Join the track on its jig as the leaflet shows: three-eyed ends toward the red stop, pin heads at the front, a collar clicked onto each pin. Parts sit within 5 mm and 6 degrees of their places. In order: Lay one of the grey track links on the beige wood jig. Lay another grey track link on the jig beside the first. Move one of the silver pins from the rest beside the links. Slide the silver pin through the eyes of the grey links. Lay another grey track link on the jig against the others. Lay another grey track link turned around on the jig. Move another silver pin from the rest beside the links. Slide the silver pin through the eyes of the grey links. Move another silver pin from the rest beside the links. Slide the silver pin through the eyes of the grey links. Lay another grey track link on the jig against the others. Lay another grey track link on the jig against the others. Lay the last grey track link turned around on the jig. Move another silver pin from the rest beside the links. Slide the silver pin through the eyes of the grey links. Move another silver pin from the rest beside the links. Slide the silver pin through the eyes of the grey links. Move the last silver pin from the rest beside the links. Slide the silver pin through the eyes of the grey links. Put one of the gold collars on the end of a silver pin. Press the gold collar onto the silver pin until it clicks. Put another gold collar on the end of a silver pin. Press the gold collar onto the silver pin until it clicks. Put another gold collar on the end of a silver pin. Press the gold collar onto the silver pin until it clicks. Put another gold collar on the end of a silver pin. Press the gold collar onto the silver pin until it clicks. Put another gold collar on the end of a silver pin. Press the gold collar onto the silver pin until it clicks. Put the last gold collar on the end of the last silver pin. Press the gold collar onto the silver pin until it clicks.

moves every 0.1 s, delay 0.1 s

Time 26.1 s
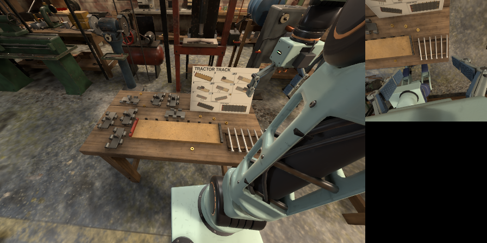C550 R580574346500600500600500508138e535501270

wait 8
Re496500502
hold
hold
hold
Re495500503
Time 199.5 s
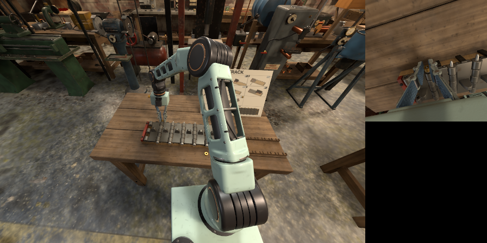C550 R467650380499599483600500492016e516537333

hold
R500500500501500500510
R500500500501500500508
hold
hold
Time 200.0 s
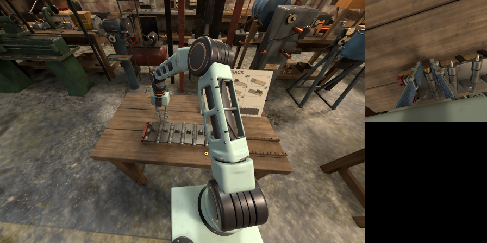C550 R467650380499599484600500492024e516537333

R499499500
R500491499505500500500
R500484498510500499500
R500484496512500499500
R500491497513500499484
R500496498513500499500
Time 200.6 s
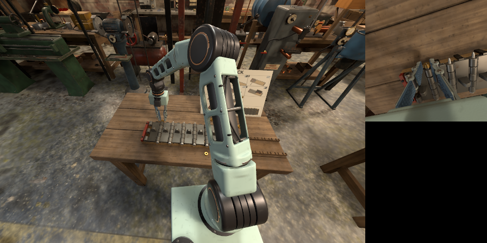C550 R467644379499600499600500492024e516526323

R500499497512500499500
R500504498507500499500
R500509500
R500512501
R500515500
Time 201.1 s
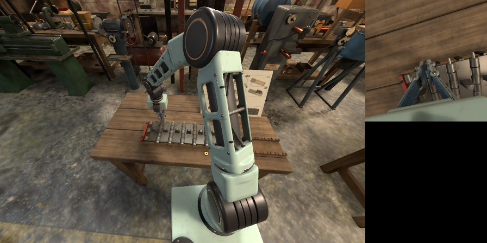C550 R466645379501599513600500492007e513523319

R500516499
hold
hold
R502516497500500507500
R503517495501500516500
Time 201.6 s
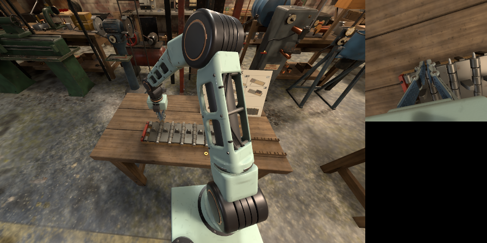C550 R466645379499599513600502493008e515522319

R503517494500500519500
R502517494499500518500
R500518494499500518500
R498517494500499515500
R494516495499499502500
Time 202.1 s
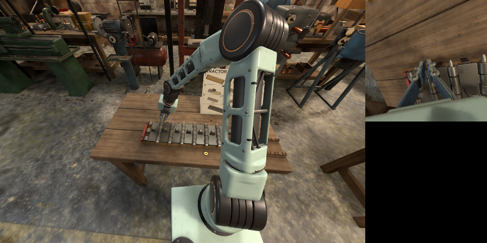C550 R468646379464592517593537493008e538522321

R491514495497500487500
R490514495496500480500
R491515494497500480500e449503500
R492515494497500480500
R493516494497500480500
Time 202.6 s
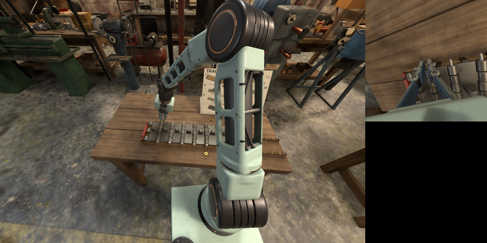C550 R466645379487598515599514492008e517521318

R494516494497500481500
R496516494497500481500
R497516494497500481500
R498517494497500481500
R499517494497501481500
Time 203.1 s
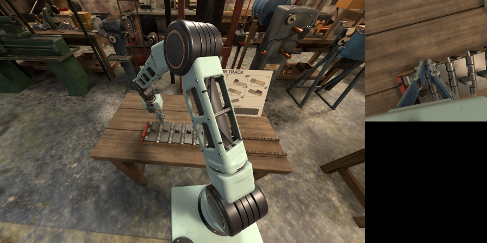C550 R465646378523596512597478492009e497529320

R501517494497501484500
R505515494498500497500
R509514494499500512500
R510514493500500518500
R509514493500500518500
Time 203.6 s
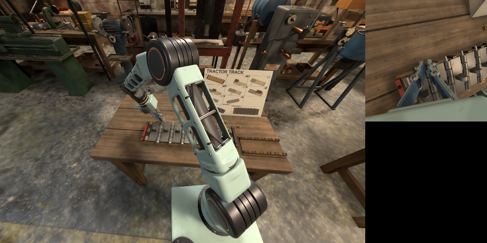C550 R464646378528595513596473492009e499528319

R507515493499500518500
R507516493498500518500
R505517494498500518500
R504517494498500517500
R503517493499500518500
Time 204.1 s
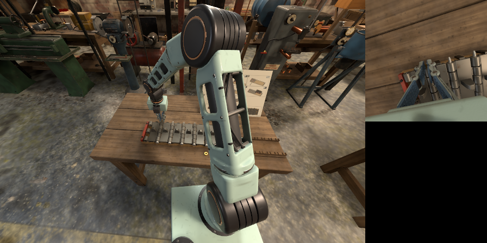C550 R466645378492598516599510492009e518520317

R501517494499500515500
R497516494498499501500
R493514495496499487500
R494508499496500480500e459508503
R496502502497500481500
